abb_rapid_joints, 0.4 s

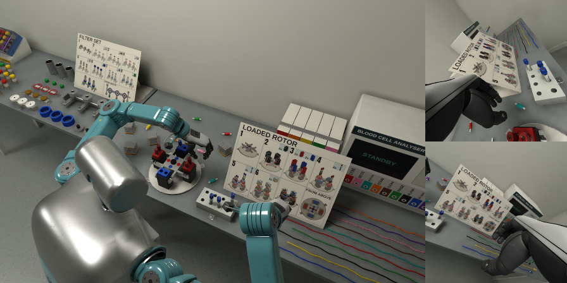R joints 140 77 -68 115 -81 109 -141, 399 -371 311, 0 0 -100, 100 0 0, 51, tips 15 14 124, 21 79 125, 4 80 125. L joints 108 33 -72 110 79 -77 37, 519 43 160, 1 -2 -100, -74 67 -2, 21, tips 15 -29 124, 21 -65 125, 4 -65 125. Torso joints 186. Base. Camera 2 -539 1092, 48 48 -74, 70 -71 0
T_ROB_R: MoveAbsJ [140.0,76.9,-67.9,114.6,-81.2,109.3,-140.9], vmax, fine, tool0;
T_ROB_R: g_MoveTo 50.7;
T_ROB_R: Set_thumb [15.0,14.0,124.3];
T_ROB_R: Set_index [21.3,79.3,125.0];
T_ROB_R: Set_middle [3.7,80.1,125.2];
T_ROB_L: MoveAbsJ [108.3,32.8,-71.9,109.8,78.6,-76.8,36.8], vmax, fine, tool0;
T_ROB_L: g_MoveTo 20.6;
T_ROB_L: Set_thumb [15.3,-29.2,124.1];
T_ROB_L: Set_index [21.3,-64.5,125.2];
T_ROB_L: Set_middle [3.8,-65.2,125.4];
Set_torso [186.3];
Set_base [0.0,0.0,0.0];

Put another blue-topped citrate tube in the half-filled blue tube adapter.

T_ROB_R: MoveAbsJ [140.0,77.0,-67.9,114.7,-81.2,109.3,-140.9], vmax, fine, tool0;
T_ROB_R: g_MoveTo 50.6;
T_ROB_R: Set_thumb [15.1,13.9,124.3];
T_ROB_R: Set_index [21.6,79.6,125.0];
T_ROB_R: Set_middle [3.8,80.6,125.2];
T_ROB_L: MoveAbsJ [110.5,12.2,-75.3,98.4,72.2,-77.9,45.7], vmax, fine, tool0;
T_ROB_L: g_MoveTo 20.8;
T_ROB_L: Set_thumb [15.4,-29.1,124.1];
T_ROB_L: Set_index [21.3,-64.9,125.4];
T_ROB_L: Set_middle [3.7,-65.6,124.7];
Set_base [0.0,0.1,0.0];
